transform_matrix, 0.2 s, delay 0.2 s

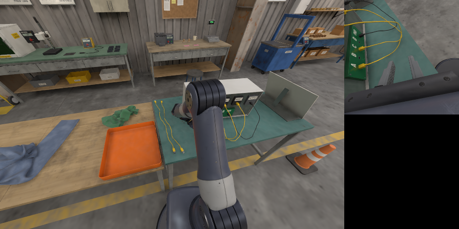R 511 -58 167, -1 -78 -63, -100 -1 2, 35. Base. Head 0 45. Camera 23 154 760, 71 0 -70, 0 -100 0
matrix: 0.017 -1.000 -0.006 0.511 -0.625 -0.006 -0.781 -0.058 0.780 0.017 -0.625 0.167; gripper: 0.035
base: 0.000 0.000 0.000
head: -0.001 0.781

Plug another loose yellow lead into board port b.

matrix: -0.165 -0.954 -0.250 0.489 -0.586 0.299 -0.753 -0.015 0.793 0.022 -0.608 0.140; gripper: 0.041
head: 0.001 0.780
